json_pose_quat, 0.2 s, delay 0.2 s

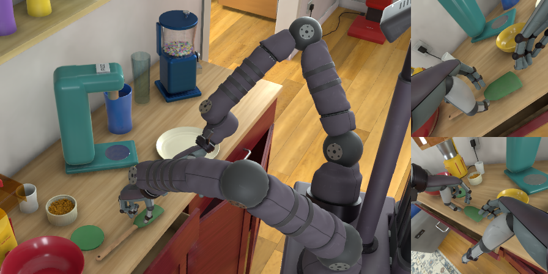R 516 -46 69, -12 74 -66, 98 -1 -18, 106, tips 15 -18 139, 21 102 141, 4 103 141, -12 103 136, -28 105 121. L 618 57 42, 1 3 -100, -93 38 0, 32, tips 15 -19 139, 24 -65 141, 7 -66 141, -9 -32 70, -22 -32 62. Camera 218 1161 1246, 15 -78 -61, -97 -22 4
{"right": {"position": [0.516, -0.046, 0.069], "rotation": [0.345, -0.671, -0.615, -0.228], "gripper": 0.106, "thumb": [0.015, -0.018, 0.139], "index": [0.021, 0.102, 0.141], "middle": [0.004, 0.103, 0.141], "ring": [-0.012, 0.103, 0.136], "little": [-0.028, 0.105, 0.121]}, "left": {"position": [0.618, 0.057, 0.042], "rotation": [0.015, -0.559, 0.829, 0.010], "gripper": 0.032, "thumb": [0.015, -0.019, 0.139], "index": [0.024, -0.065, 0.141], "middle": [0.007, -0.066, 0.141], "ring": [-0.009, -0.032, 0.070], "little": [-0.022, -0.032, 0.062]}}

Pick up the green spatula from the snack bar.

{"right": {"position": [0.539, 0.003, 0.062], "rotation": [0.317, -0.731, -0.544, -0.264], "thumb": [0.015, -0.019, 0.140], "index": [0.021, 0.103, 0.141], "middle": [0.004, 0.102, 0.141], "ring": [-0.013, 0.103, 0.136]}, "left": {"position": [0.638, 0.092, 0.025], "rotation": [0.014, -0.554, 0.832, 0.012], "little": [-0.022, -0.032, 0.063]}}
